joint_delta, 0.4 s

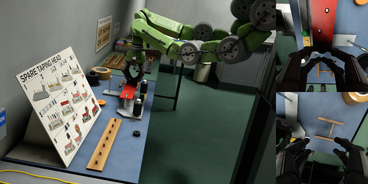R joints 8 -5 91 15 135 126 -157, 542 -262 130, 0 0 -100, 26 -97 0, 65, tips 18 -40 146, 18 41 146, -18 40 147, -18 -40 146. L joints -34 32 28 44 135 129 -11, 542 -129 93, 0 -4 -100, 100 1 0, 23, tips 18 19 146, 18 -20 147, -18 -8 147, -18 5 147. Torso joints 775. Base. Camera 415 1181 525, 7 -93 -35, -98 -12 13

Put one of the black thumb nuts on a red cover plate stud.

R500499501500500500500501t500500500m500501500r500500500 L499497517499486522487514t500509500i500490500m500486500r500513500 B500500500
